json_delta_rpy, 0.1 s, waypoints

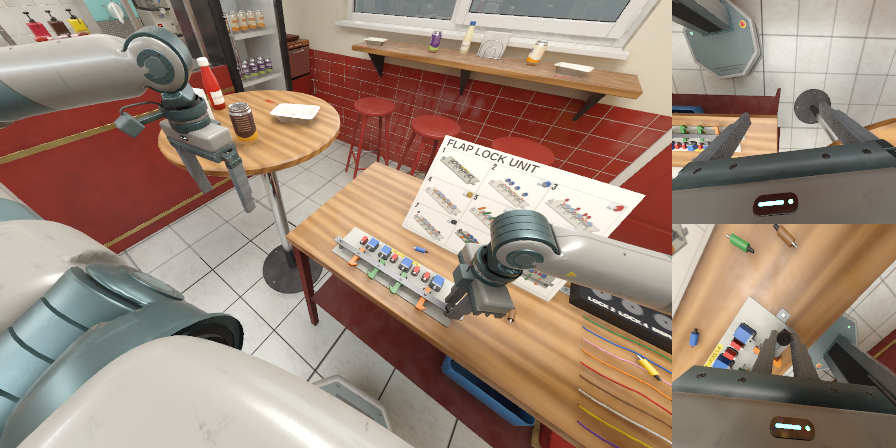R 435 -104 51, 0 0 -100, -94 -35 0, 25. L 348 449 230, 0 0 -100, 0 100 0, 128. Base. Camera 124 40 572, 59 32 -74, 48 -88 0

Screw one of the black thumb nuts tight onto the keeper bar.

{"right": {"position": {"x": -0.7, "y": 0.3, "z": -0.3}, "rotation": {"roll": 0.0, "pitch": -0.1, "yaw": 6.2}, "grip": 0.00}, "left": {"position": {"x": 0.1, "y": 0.1, "z": -0.1}, "rotation": {"roll": 0.1, "pitch": -0.1, "yaw": 0.0}}, "base": {"forward": 0.1, "left": 0.0, "turn_left": 0.0}}
